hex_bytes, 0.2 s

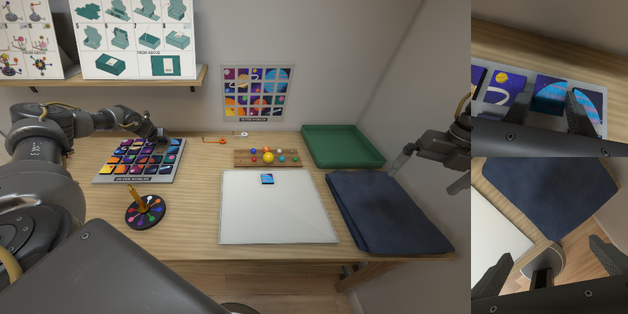R 462 338 279, 0 100 0, 88 0 -48, 110. L -386 553 738, 0 77 64, 100 0 1, 44. Base. Head 29 43. Camera 608, 0 68 73, 100 0 0

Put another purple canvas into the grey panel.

8008008008008008000007CC80D82D8008008009F9800800800800800
